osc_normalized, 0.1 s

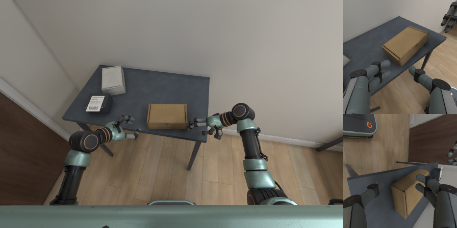R 477 -122 876, 6 70 -71, 6 71 71, 68, tips 0 -43 145, 12 42 146, -12 42 147. L 474 171 928, 62 -48 -62, -72 -67 -20, 38, tips 0 27 145, 12 -28 146, -12 -27 147. Base. Head 0 55. Camera 124 -1 1523, 57 0 -82, 0 -100 0

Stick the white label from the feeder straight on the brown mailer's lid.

[0.000, 0.000, 0.000, 0.000, 0.000, 0.000, -0.07, 0.000, 0.000, 0.000, 0.000, 0.000, 0.000, 0.000, 0.000, 0.000, 0.048, 0.134, -0.019, 0.111, -0.062, -0.021, 0.51, 0.000, 0.000, 0.000, 0.000, 0.013, 0.000, 0.000, 0.000, 0.000, 0.000, 0.000, 0.000, 0.000, 0.000]
